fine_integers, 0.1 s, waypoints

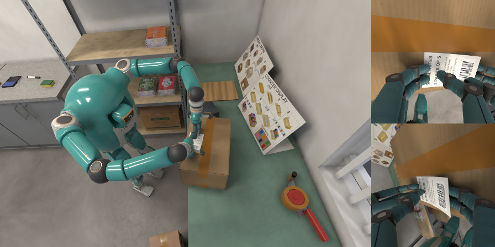R 574 -16 221, -5 67 -74, 6 -74 -67, 51, tips 0 -33 146, 12 33 146, -12 37 144. L 557 60 204, 6 -25 -97, 23 -94 25, 11, tips 0 15 145, 12 -13 147, -12 -13 147. Base. Camera 812 -464 1015, -32 54 -78, 91 42 -9
57442,-1579,22051,-24047,-976,367,5126,0,-3338,14559,1152,3345,14636,-1152,3650,14400,55747,5969,20444,28654,3451,463,1135,0,1515,14523,1152,-1343,14653,-1152,-1317,14662,0,0,0

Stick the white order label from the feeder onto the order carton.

57530,-1745,21664,-24029,-993,351,5740,0,-3414,14582,1152,3481,14646,-1151,4739,14625,55771,6041,20301,28675,3479,422,1469,0,1530,14529,1151,-1630,14752,-1152,-1652,14819,51,-20,-3
